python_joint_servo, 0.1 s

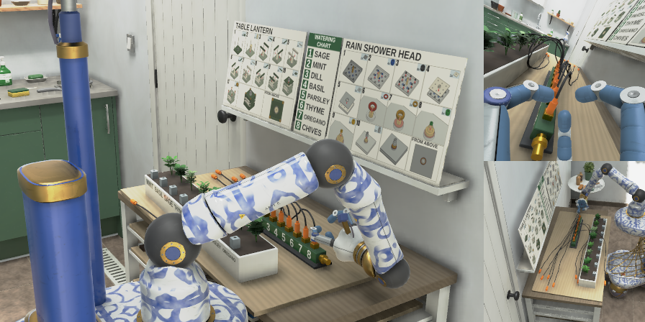R joints 27 58 10 97 71 92 -58, 523 97 971, 5 100 3, 99 -4 -9, 30, tips 0 -23 133, 20 12 132, -20 12 132. Torso joints 528. Base. Camera -423 -1028 1623, 50 81 -31, 85 -53 0
arm.servo_j([0.466, 1.012, 0.181, 1.693, 1.231, 1.605, -1.010])
arm.gripper.move(0.030)
arm.move_thumb(0.000, -0.023, 0.133)
arm.move_index(0.020, 0.012, 0.132)
arm.move_middle(-0.020, 0.012, 0.132)
torso.move(0.528)
base.move(0.000, 0.000, 0.000)

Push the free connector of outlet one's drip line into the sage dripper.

arm.servo_j([0.507, 0.968, 0.181, 1.790, 1.309, 1.595, -0.933])
arm.move_index(0.021, 0.012, 0.132)
arm.move_middle(-0.021, 0.012, 0.133)
